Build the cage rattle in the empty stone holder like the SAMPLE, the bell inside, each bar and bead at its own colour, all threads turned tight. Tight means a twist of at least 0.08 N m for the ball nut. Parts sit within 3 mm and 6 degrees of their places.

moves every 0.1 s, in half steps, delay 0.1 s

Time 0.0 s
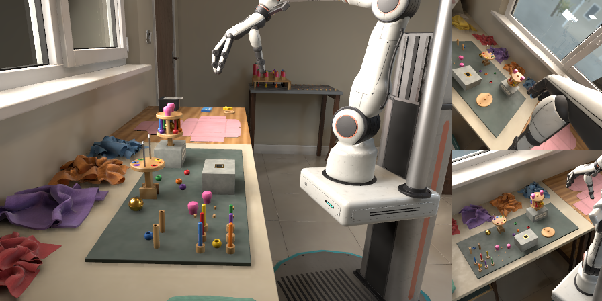C517 R514520566500600501403500477136t521485675i530648677m506649678r482650673l460647646e615469503

hold
B495501500
B485503500
B477506500
B478506500
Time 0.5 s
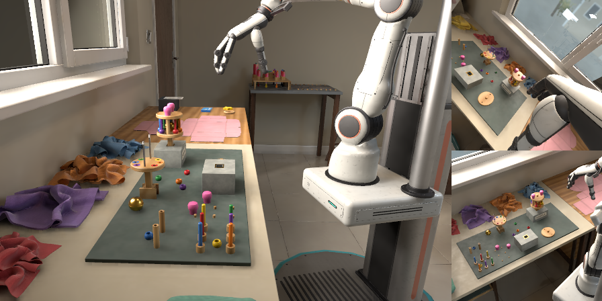C517 R518520566501600501403501477136t521485675i530648677m506649678r482650673l460647646e618469504

B488503500
hold
hold
hold
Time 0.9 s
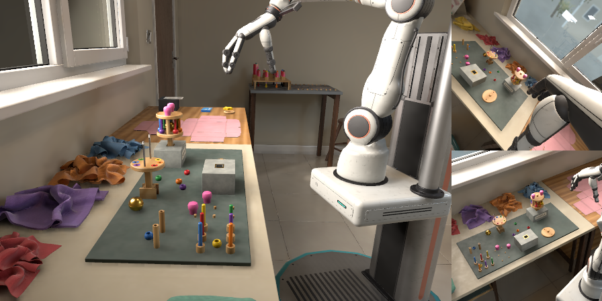C517 R523520566500600501403500477136t521484675i530648677m506649678r482650673l460647646e625469503

hold
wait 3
R500498500
Re498510501
Re498518501
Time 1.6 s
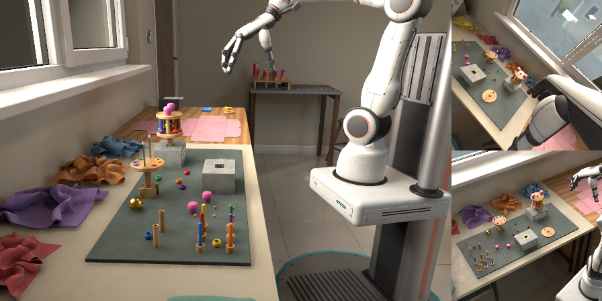C517 R523520566500600501403500477136t521484675i530648677m506649678r482650673l460647646e624469503

Re497526502
Re496528505
R500498500e496534505
Re494536506
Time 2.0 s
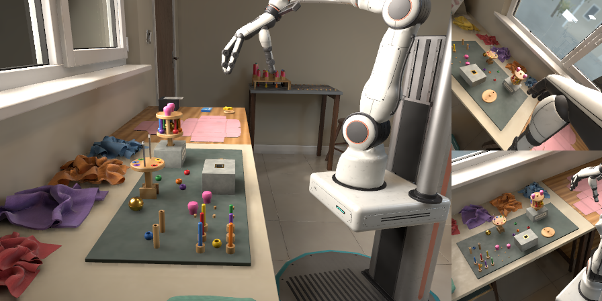C517 R523520566500600501403500477136t521484675i530648677m506649678r482650673l460647646e624474504

Re493538507
Re493540507
Re493540507
Re491538508
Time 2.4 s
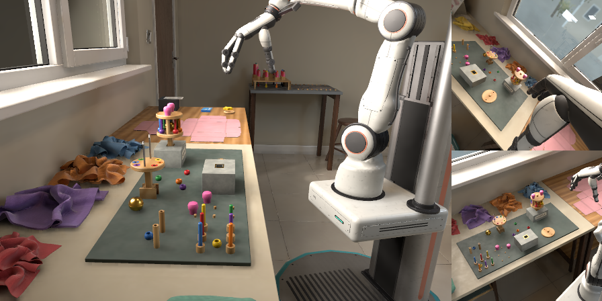C517 R523520566500600501403500477136t521484675i530648677m506649678r482650673l460647646e622483505

Re491534508
R500500500e493532507
Re494526506
R502502499e496520505
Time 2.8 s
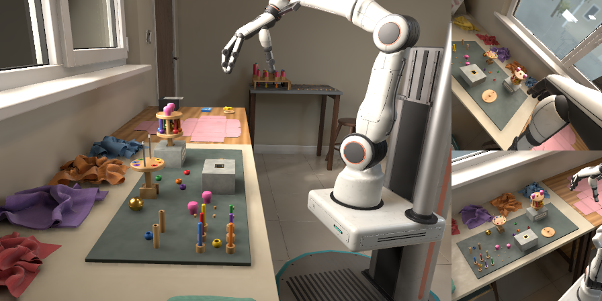C517 R523520566500600501403500478136t521484675i530648677m506649678r482650673l460647646e621490507

Re498514504
R500502500
hold
hold
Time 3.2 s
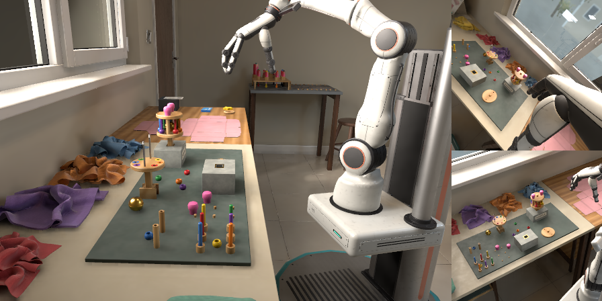C517 R523520566500600501403500478136t521484675i530648677m506649678r482650673l460647646e620493508

hold
hold
R488496482t500503501i500497501m500496500r500496500l500497501
R474496462500502500500t500509501i500491501m500491500r500491500l500493504
R458502441500504500500t500512501i500489501m500488500r500488500l500493504
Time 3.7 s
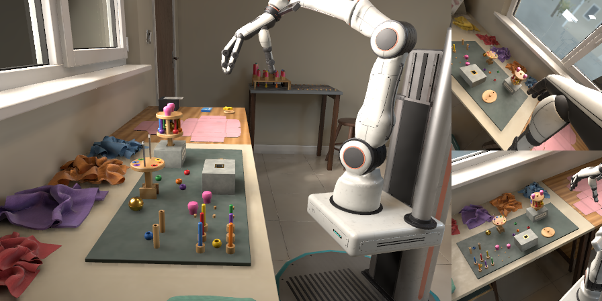C517 R522520564500600501403500478136t521485675i530648677m506648678r482648673l460646647e620493508

R449512428500506500500t500511500i500489500m500488500r500488500
R443520418501506502500t500501500i500501500m500499500r500495500l501495502
R442524416499504503500t500509501i500496500m500498500r500495500l501494503
R438526414499504503500t500503500i500498500m500497500r500498500l500501500
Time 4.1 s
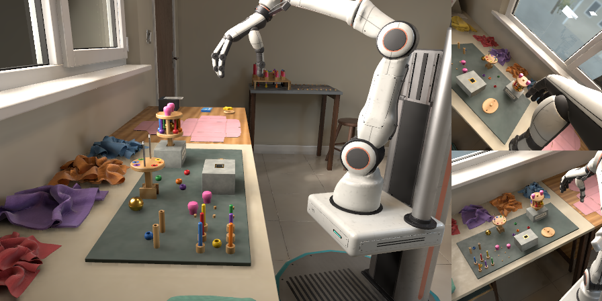C517 R512522550502600501402502482116t521498677i530636678m506635678r482634673l461638651e624494508

R440528417499506503500t500503500m500495500r500497500l500499501
R439530416498506504500t500500499i500497499m500496500l500497501
R439530416498506504500t500510501i500495500
R441532415499506503500t500501500i500500499l500501500
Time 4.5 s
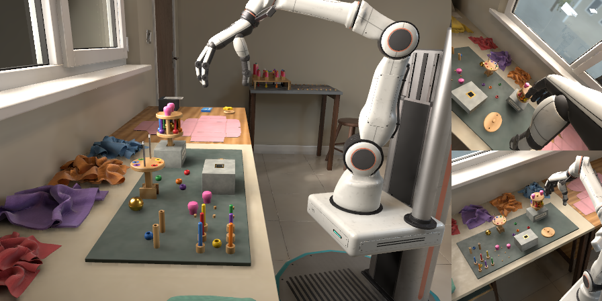C517 R499528531501600501401502485108t522502677i530632678m506631678r482631673l461634652e624494512

R441532415499506503500i500501500l500499500
R440532417498506504500i500501500l500499500
R440532417497504502500i500499500
R440532417497504502500i500499500l500501500
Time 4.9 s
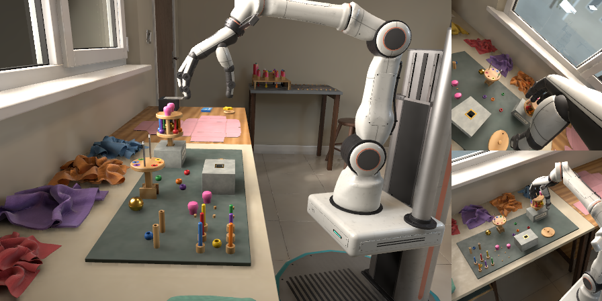C517 R486535513501600501400501490106t521504677i530631678m506630678r482631673l461632653e618493515

R440536417499506503500
R440536417499506503500
R440536417498506504500
R439536420498506504500
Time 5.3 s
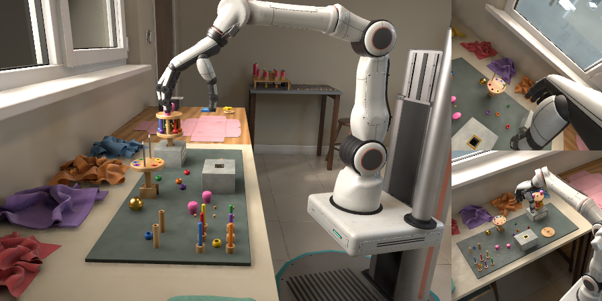C517 R473542495501600501400501494106t521503677i530630678m506630678r482631673l461633653e606493515

R442538421498506501500
R441540419498506501500
R442540421
R448542429499504503500
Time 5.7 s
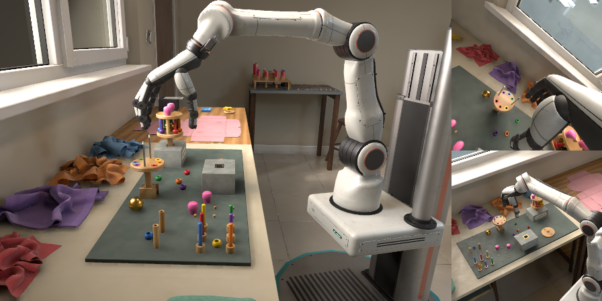C517 R460551477501600501400501499106t521503677i530630678m506630678r482631673l461633653e592495510

R453544437499506503500
R471544460
R487536484
R496520498
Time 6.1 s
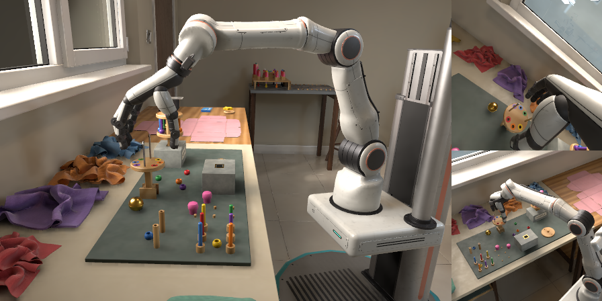C517 R451560463501600501400501501106t521503677i530630678m506630678r482631673l461633653e581500504

R499506503
hold
hold
hold
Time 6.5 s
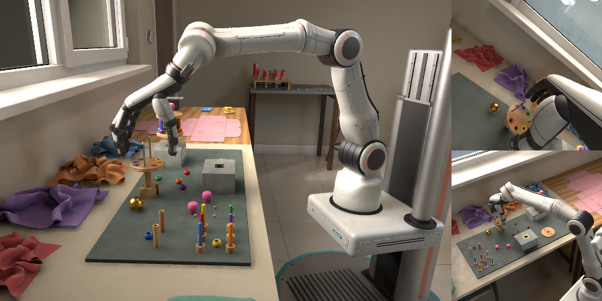C517 R450563462500600501400500501106t521503677i530630678m506630678r482631673l461633653e580500503

hold
hold
R502496503
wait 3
R498518504
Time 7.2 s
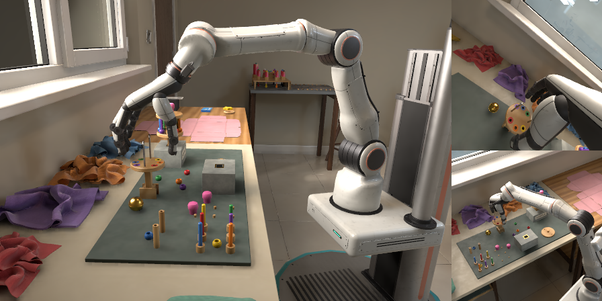C517 R450563463500600501400500501106t521503677i530630678m506630678r482631673l461633653e581499504

R495538503498502501500
R495546503
R499540503
R502522503
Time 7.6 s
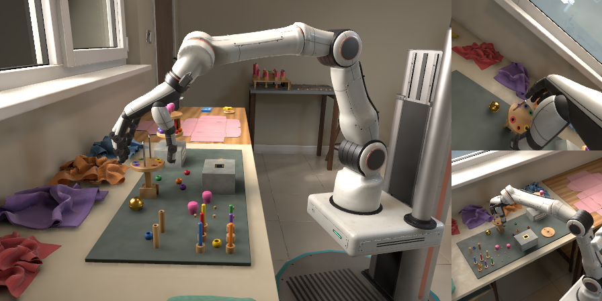C517 R449570463500600500400500502106t521503677i530630678m506630678r482631673l461633653e580500503

hold
hold
Rt500502500i500496500m500497500r500497500l500490502
Rt500504500i500494500m500495500r500495500l500488502
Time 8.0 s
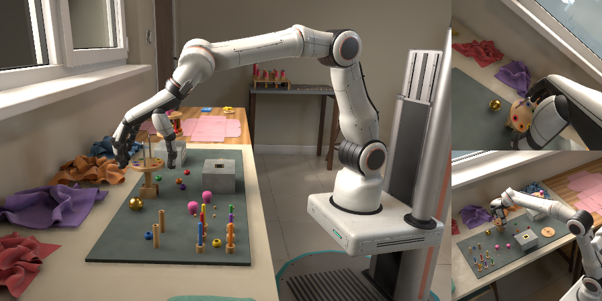C517 R449573463500600500400500502106t521503677i530630678m506630678r482631673l461633653e580500504

Ri500494500m500495500r500495500l500491501
Rt500504500i500494500m500495500r500495500l500493500
Rt500504500i500494500m500495500r500495500l500494500
Rt500504500i500494500m500495500r500495500l500494500
